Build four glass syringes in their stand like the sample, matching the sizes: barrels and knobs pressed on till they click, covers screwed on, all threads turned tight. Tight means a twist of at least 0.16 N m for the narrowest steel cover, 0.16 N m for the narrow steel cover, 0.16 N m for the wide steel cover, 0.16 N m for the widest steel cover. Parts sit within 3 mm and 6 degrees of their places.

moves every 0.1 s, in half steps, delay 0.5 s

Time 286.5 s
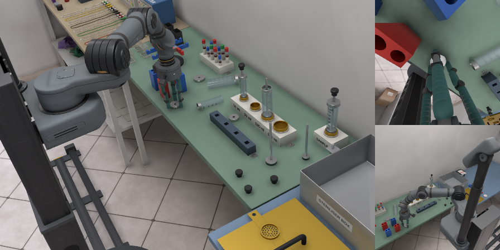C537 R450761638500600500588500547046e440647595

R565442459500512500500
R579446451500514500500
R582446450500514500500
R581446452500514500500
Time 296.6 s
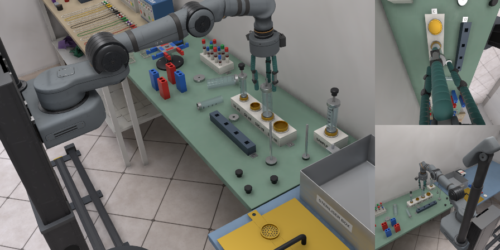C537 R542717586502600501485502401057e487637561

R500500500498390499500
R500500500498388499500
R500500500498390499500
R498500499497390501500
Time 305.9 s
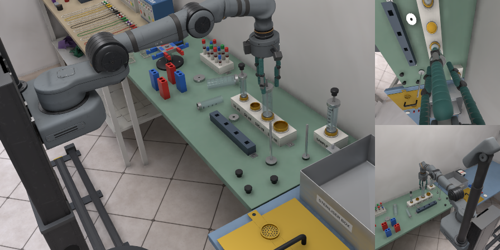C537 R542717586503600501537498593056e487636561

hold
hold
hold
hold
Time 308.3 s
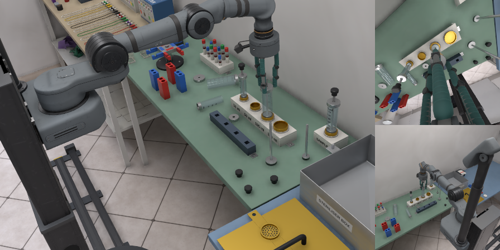C537 R542717586503600500554499416045e487638561

R505504504504612500500
R505504504503610499500e503512493
R506504502505610498500
R506504502505612498500
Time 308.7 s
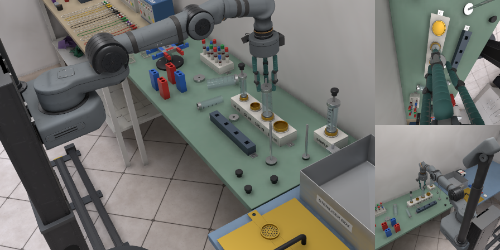C537 R542717586502600500475501403045e487638561

R506504502504610500500
R505504504503612499500
R505504504503610499500
R506504502504610500500e501500498
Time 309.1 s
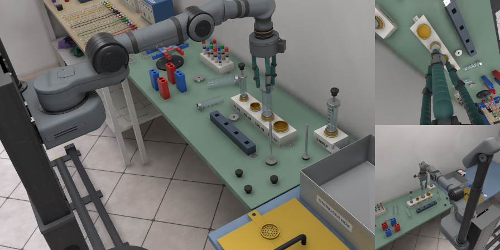C537 R542717586502600500412502453045e487640561

R506504502504610500500
R505504504504610500500
R505504504503604499500e500508496
R505504504503564497500
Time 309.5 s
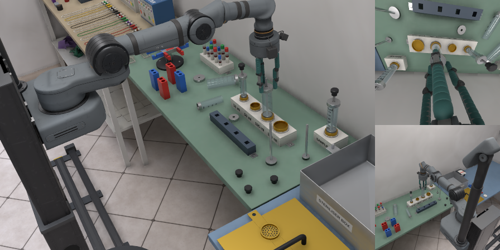C537 R542717586502600500406502533045e487642560

R506502502503522499500
R506502502503504499500
hold
hold
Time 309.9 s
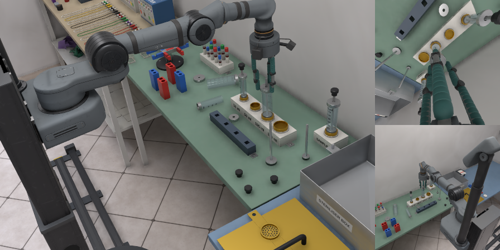C537 R542717586502600500460500592045e487643561

hold
R506502502503498499511
hold
hold
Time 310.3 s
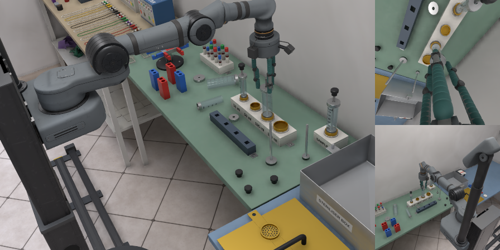C537 R542717586502600500479500598045e487642560

R504500501501500498500
R502500501501492498500
R500494500498454499500
R499490497497412501500
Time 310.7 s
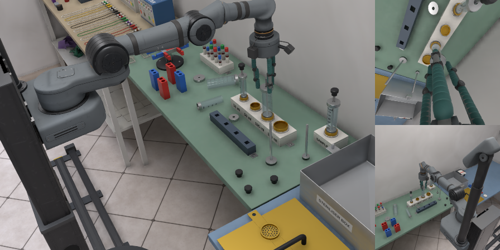C537 R542718586502600501478500598049e487643560

R498490499497394501500
R500496500498390499500
R502498501498388499500
R500502500498388499500
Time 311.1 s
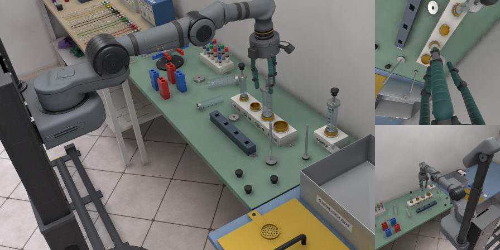C537 R542718586503600501472500596057e487643559

R499502502498388499500
R500500500498388499500
R501498498498388499500
R500500500498388499500
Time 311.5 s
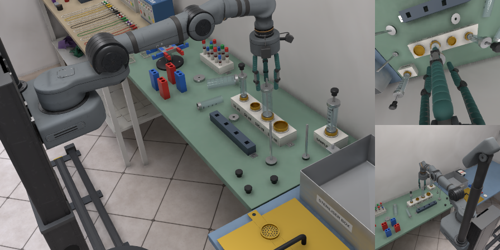C537 R542716586503600501412502548057e487639560

R500500500496390499500
R500500500496388499500
R500500500498388499500
R498500499498390499500
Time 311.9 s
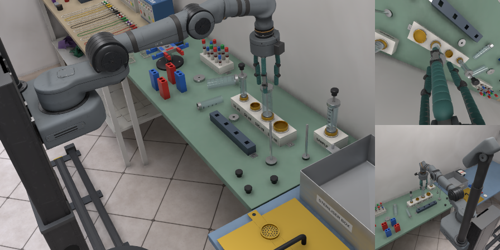C537 R542716586502600501410503457057e487637560

R498500499498390499500
R500500500498396499500
R500500500497436501500
R499500502499476502500
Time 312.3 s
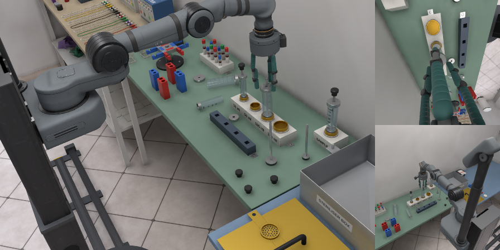C537 R542716586503600501462502408057e487636561

hold
hold
hold
hold
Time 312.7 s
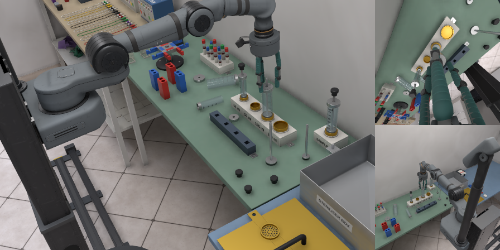C537 R542716586503600501539500408057e487636561

R500500500500500500460
R500500500500500500460
R501500498500500500460
R500500500500500500460
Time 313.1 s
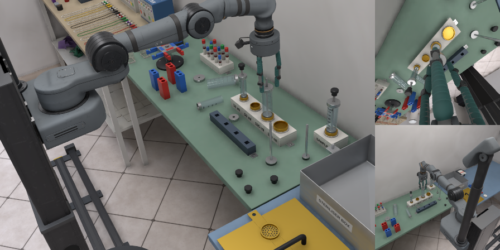C537 R542716586502600501541500409057e487637561

R500500500500500500460
R499500502500500500490
R500500500500500500490
R500500500500500500490
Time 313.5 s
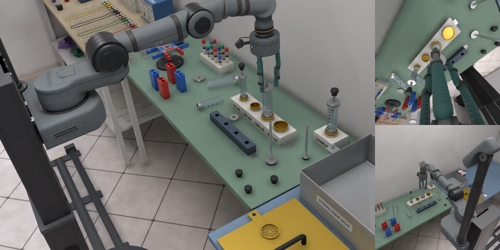C537 R542716586502600501541500409045e487637561

R500502500
R500506500
R500512500500526500500
R503520503503572499500
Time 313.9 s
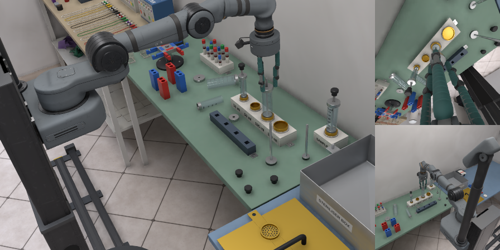C537 R542716586502600501540500409044e487637561

R505530504503602499500e498510495
R507538505505612498500e504520491
R507542505506614500500e502524490
R509540506506612500500e502518494
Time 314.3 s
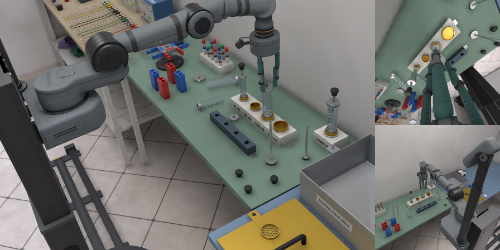C537 R542716586503600501534500406044e487637561

R509540506506612502500
R509540506504610500500
R509540506504610501500
R509540506504610501500e501530496
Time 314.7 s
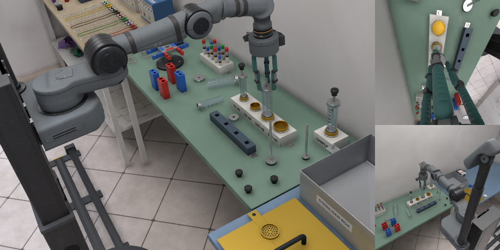C537 R542716586505600502466503406044e487637560

R510540506506614502500
R510540506506614500500
R510540508508612501500
R510540506508612501500
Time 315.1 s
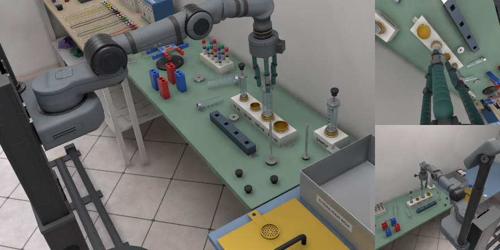C537 R542717586505600502409505460044e487638560

R512540507509612499500
R512538507507614498500
R513538505505588498500e501524492
R513538505503544499500
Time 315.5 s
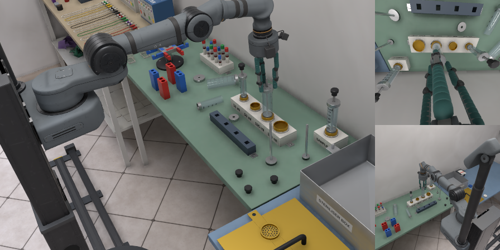C537 R542717586505600500408504540044e487640561

hold
hold
hold
R514540503502500494500
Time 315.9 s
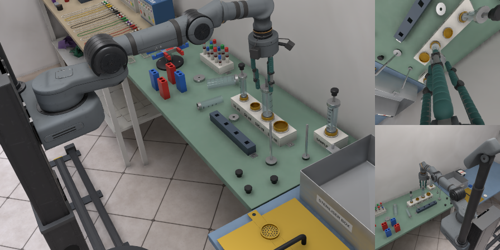C537 R542717586504600501465500594044e487642560

R514540503503498493500
R512530503501498496500
R508520501498498499500
R506512502498498499500
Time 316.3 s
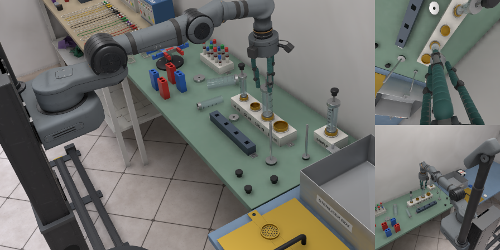C537 R542717586503600501474499597044e487641560

R504508500
R504506500
hold
hold
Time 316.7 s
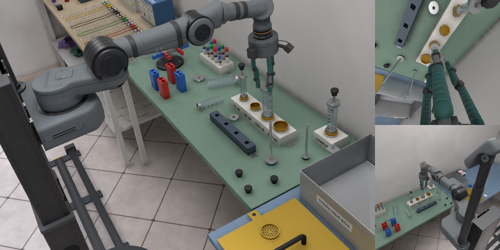C537 R542717586504600503474499596044e487641558

R504506501499500497510
hold
hold
hold
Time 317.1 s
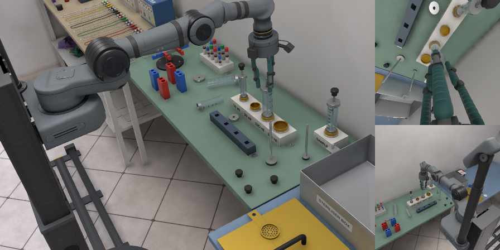C537 R542717586504600502473499596043e487641557

R502498501499500502500
R502484501
R499480502499500502500
R498486499
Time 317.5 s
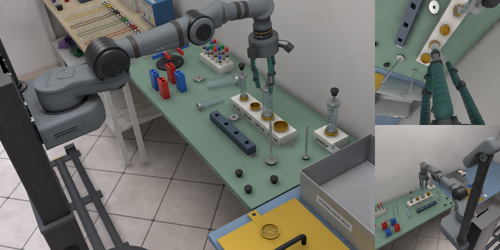C537 R542717586505600502473499596053e487641557

hold
hold
R502502501
hold
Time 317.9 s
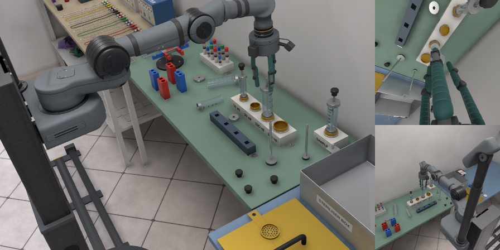C537 R542715587504600502473499596054e487640558

hold
R500500500500500500461
hold
hold
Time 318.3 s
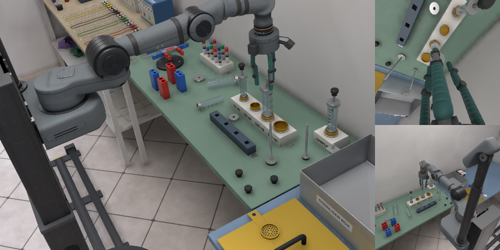C537 R542714586503600502473499596054e487639558

hold
hold
hold
hold
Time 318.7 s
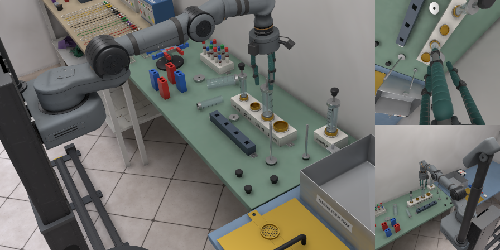C537 R542714586503600502473499596050e487639558

hold
R500502500
R500504500499500502500
R500506500
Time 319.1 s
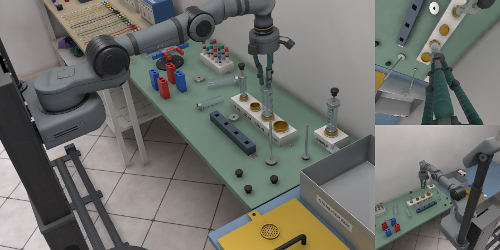C537 R542714586503600502473499596014e487639558

R499508502
R500512500
R503516499
R504520501
R504528501
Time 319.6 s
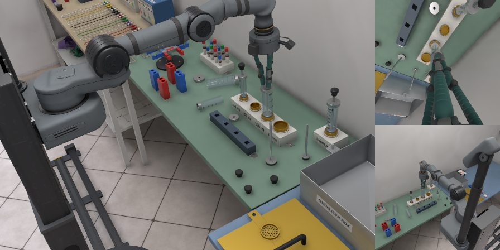C537 R542714586503600501473499596015e487639559

R504534501499498497500
hold
R504524500499500502500
R504508501
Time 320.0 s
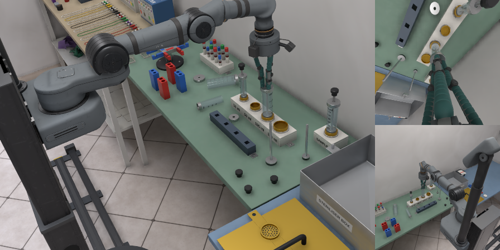C537 R542716586502600501473499596015e487641560

R501496503497500501500
R502486501
R503482499
hold
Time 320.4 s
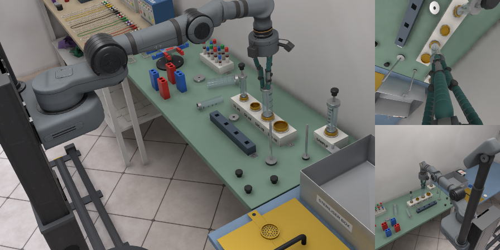C537 R542716586504600502472499596014e487641560

hold
hold
hold
R498466499500500500533
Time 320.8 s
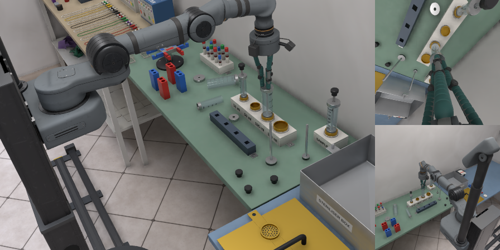C537 R542715586502600501472500596015e487640560

R497438497500498500500
R490446481500488500500e494430472
R479472462500476500500e490418449
R473482449499470502500e484432442
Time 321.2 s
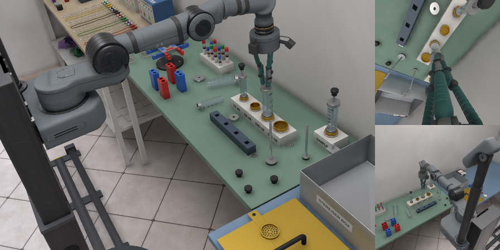C537 R542714586503600501472500596015e487639560

R465500435499462502500
R454530420499450502500
R445552410499444502500
R446562408499442502500
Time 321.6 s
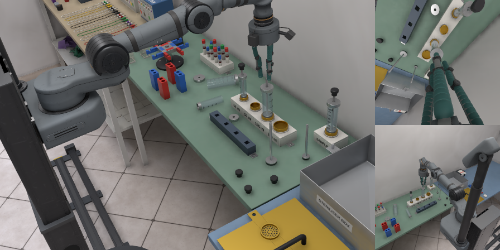C537 R541704584503600501466500594035e486625555

R448568409499440502500
R450572414500440504500
R451572416500442504500
R452574415499442502500
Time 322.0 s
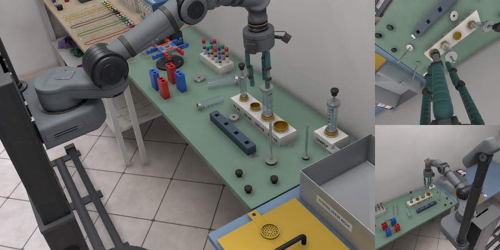C537 R535706571503600500442501582048e483617543

R453574417499442502500e488526448
R455574422499442502500e487536450
R459572428499446502500e493536457
R466566439500454500500
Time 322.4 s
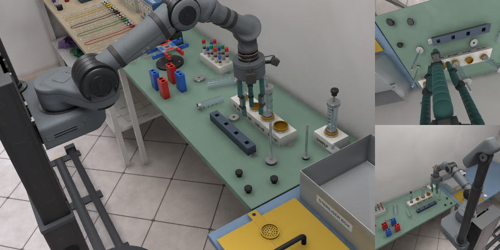C537 R524720551502600501413501549048e478615528

R474560457502466501500
R484554474500476500500
R494540487500486500500
hold
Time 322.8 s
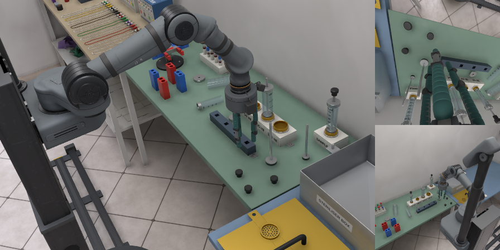C537 R513738531500600500400500502048e476622515

hold
hold
hold
hold
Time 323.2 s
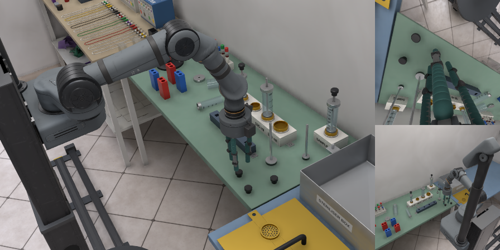C537 R509750523500600500402500480048e477628511

R498516499
R498532499
R498540499
R502536501
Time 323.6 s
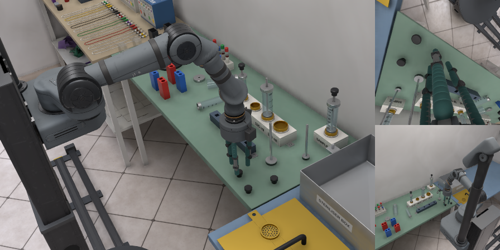C537 R509752522500600500403500477048e477630511

R500522500
R500508500
hold
hold
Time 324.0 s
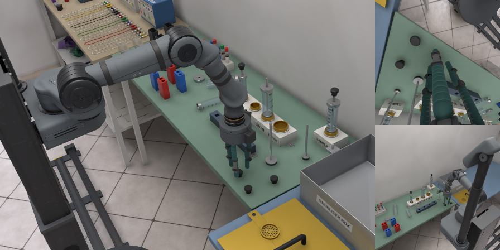C537 R509757522500600500403500477048e478634512

R500500500500500500460
R500500500500500500460
R500500500500500500460
R500500500500500500460
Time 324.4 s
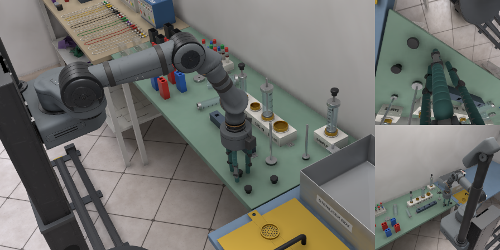C537 R509761522500600500403500477048e479637512

R500500500500500500465
hold
hold
hold
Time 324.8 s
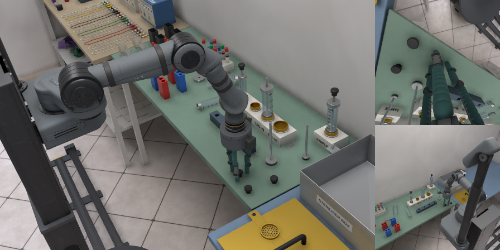C537 R509761522500600500403500477039e479637512

hold
hold
hold
hold
